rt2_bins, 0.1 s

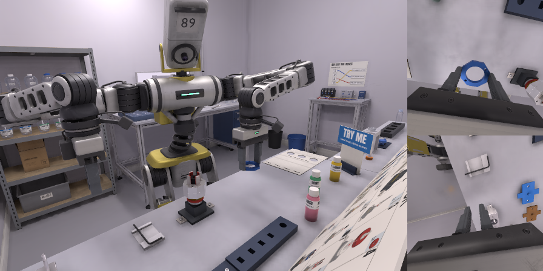R 366 -365 162, 0 0 -100, 99 13 0, 19. L 366 75 108, 0 0 -100, 13 -99 0, 59. Base. Camera 860 -354 394, -84 45 -28, 48 87 -4

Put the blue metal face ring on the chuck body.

0 128 128 128 128 128 128 211 130 111 136 128 128 128 142 128 128 128
